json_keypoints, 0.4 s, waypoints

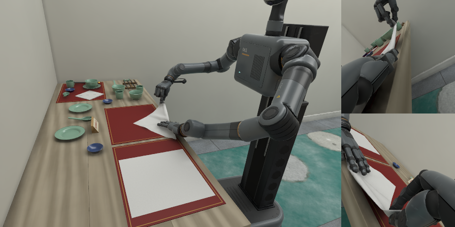R 480 -311 846, 28 26 -92, 68 63 39, 0, tips 17 37 124, 24 51 125, 6 44 75, -13 40 66. L 474 -49 738, 11 -34 -94, -31 88 -35, 28, tips 58 -103 74, 33 -142 97, 6 -153 102, -22 -144 97. Base. Camera 760 849 1319, -26 -87 -42, -96 26 5
{"right": {"points": [446.4, -342.5, 957.1, 473.6, -317.4, 842.5, 487.2, -304.9, 850.2], "thumb": [16.8, 37.1, 124.1], "index": [23.8, 51.2, 124.9], "middle": [5.6, 44.1, 74.9], "ring": [-13.1, 40.3, 66.4]}, "left": {"points": [460.5, -8.9, 849.9, 466.7, -28.0, 729.2, 481.5, -70.3, 746.2], "thumb": [57.9, -103.2, 73.7], "index": [33.3, -142.5, 97.2], "middle": [5.6, -152.8, 101.7], "ring": [-21.9, -144.2, 97.2]}, "base": [0.0, 0.0, 0.000]}

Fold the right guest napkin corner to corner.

{"right": {"points": [508.0, -293.6, 1016.4, 515.8, -284.8, 896.5, 530.3, -271.5, 900.1], "thumb": [17.4, 49.1, 120.7], "index": [22.9, 41.1, 121.3], "middle": [5.6, 44.1, 72.0], "ring": [-13.1, 40.3, 63.4]}, "left": {"points": [461.0, -10.8, 848.9, 466.9, -28.9, 728.1, 481.6, -70.9, 744.4], "thumb": [58.0, -103.2, 73.6], "index": [33.4, -145.6, 92.9], "middle": [5.6, -148.9, 106.1], "ring": [-22.3, -144.2, 97.3]}}
